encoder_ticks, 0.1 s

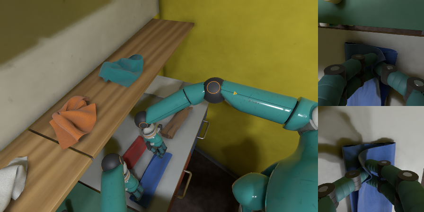R joints 100 27 -111 54 126 -75 -149, 521 -99 851, -25 -1 -97, -96 -9 25, 0, tips 0 -11 145, 12 0 146, -12 -2 146. L joints 83 33 -76 63 -84 88 51, 508 109 853, -24 -2 -97, 97 9 -24, 0, tips 0 12 146, 12 1 146, -12 1 146. Torso joints 482. Base. Camera 236 279 1659, 40 -58 -71, -86 -50 -7
3181,2351,785,2658,3487,1194,349,0,0,-11,145,12,0,146,-12,-2,146,2996,2427,1182,2763,1087,3053,2625,0,0,12,146,12,1,146,-12,1,146,482,0,0,2048

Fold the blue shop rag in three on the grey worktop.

3185,2357,783,2672,3482,1204,358,0,0,-6,142,12,0,145,-12,-1,145,2997,2427,1182,2760,1087,3054,2624,0,0,6,142,12,0,144,-12,0,144,482,0,0,2048
